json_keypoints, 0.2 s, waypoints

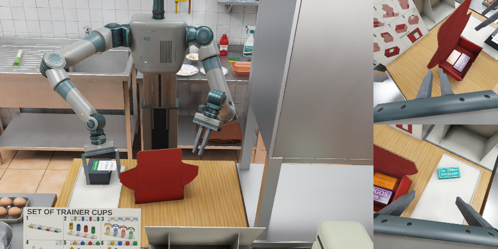R 730 -219 127, 39 14 -91, 32 -95 -1, 128. L 664 203 239, 43 -31 -85, -58 -81 0, 19. Base. Camera 2089 94 1264, -85 3 -53, 2 100 3
{"right": {"points": [683.1, -235.7, 236.5, 706.9, -149.1, 127.8, 753.8, -289.5, 127.0]}, "left": {"points": [612.3, 239.8, 341.1, 652.5, 186.5, 239.5, 675.5, 218.6, 239.4]}, "base": [0.0, 0.0, 0.000]}

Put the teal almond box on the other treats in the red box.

{"right": {"points": [725.2, -284.2, 235.8, 745.4, -194.8, 128.7, 802.0, -331.6, 127.5]}, "left": {"points": [612.3, 239.6, 341.2, 652.4, 186.3, 239.5, 675.4, 218.4, 239.4]}, "base": [0.1, -0.1, 0.000]}
